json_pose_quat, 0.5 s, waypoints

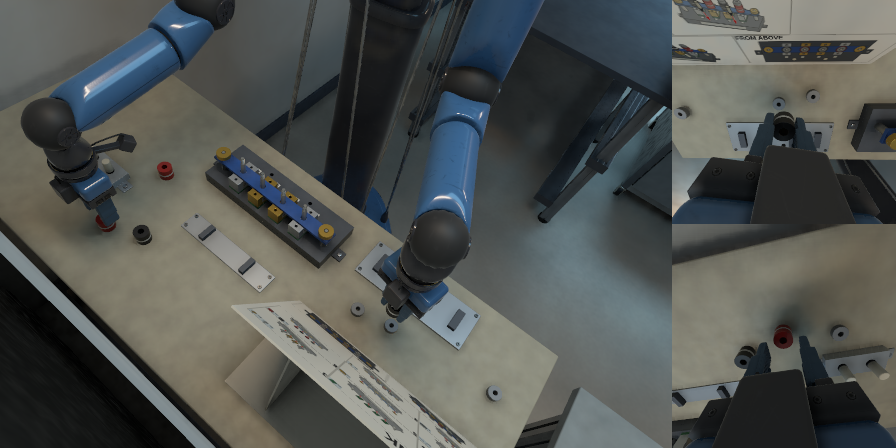R 509 -308 853, 0 0 -100, -25 -97 0, 43. L 450 264 901, 0 1 -100, -43 -90 -1, 29. Base. Camera 787 203 1588, -53 -12 -84, -41 90 13
{"right": {"position": [0.509, -0.308, 0.853], "rotation": [0.001, 0.992, -0.126, 0.000], "gripper": 0.043}, "left": {"position": [0.450, 0.264, 0.901], "rotation": [0.004, -0.975, 0.220, -0.001], "gripper": 0.029}, "base": [0.000, 0.000, 0.000]}

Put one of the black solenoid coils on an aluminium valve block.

{"left": {"position": [0.378, 0.106, 0.967], "rotation": [0.000, -0.988, 0.154, -0.001], "gripper": 0.019}}
